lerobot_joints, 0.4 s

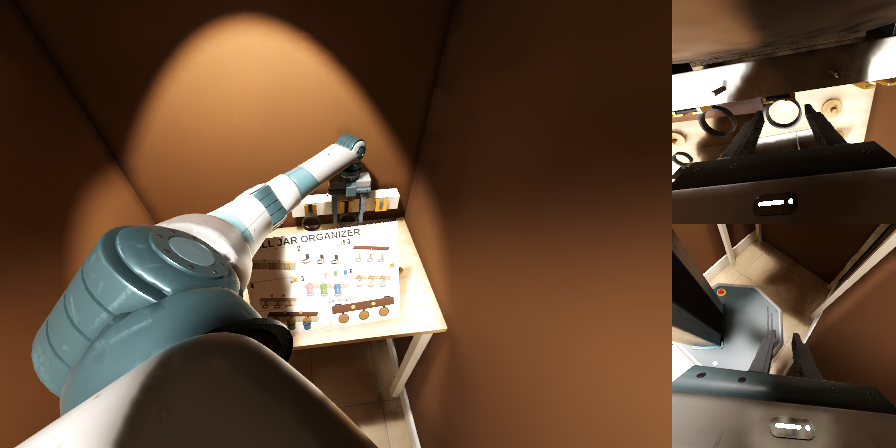R joints -25 41 -39 101 -131 28 -64, 188 -175 701, 18 56 -81, 98 -17 10, 30. L joints 38 43 -21 61 51 -97 50, 608 564 942, -7 -7 -100, 82 -58 -1, 76. Torso joints 925. Base. Head 48 46. Camera 107 61 1652, 46 52 -72, 75 -66 0
{"right_j1.pos": -24.8, "right_j2.pos": 40.8, "right_j3.pos": -39.2, "right_j4.pos": 101.1, "right_j5.pos": -131.4, "right_j6.pos": 27.6, "right_j7.pos": -63.6, "right_grip.pos": 24, "left_j1.pos": 37.7, "left_j2.pos": 43.4, "left_j3.pos": -21.3, "left_j4.pos": 61.4, "left_j5.pos": 50.7, "left_j6.pos": -96.9, "left_j7.pos": 49.6, "left_grip.pos": 59, "t1.pos": 925.3, "forward.pos": 0.0, "left.pos": 0.0, "turn_left.pos": 0.0, "pan.pos": 48.3, "tilt.pos": 45.9}

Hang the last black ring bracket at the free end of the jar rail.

{"right_j1.pos": -24.8, "right_j2.pos": 40.8, "right_j3.pos": -39.2, "right_j4.pos": 101.1, "right_j5.pos": -131.4, "right_j6.pos": 27.6, "right_j7.pos": -63.6, "right_grip.pos": 24, "left_j1.pos": 38.9, "left_j2.pos": 44.8, "left_j3.pos": -20.5, "left_j4.pos": 64.2, "left_j5.pos": 51.6, "left_j6.pos": -100.6, "left_j7.pos": 51.2, "left_grip.pos": 59, "t1.pos": 925.3, "forward.pos": 0.0, "left.pos": 0.0, "turn_left.pos": 0.0, "pan.pos": 48.3, "tilt.pos": 46.0}
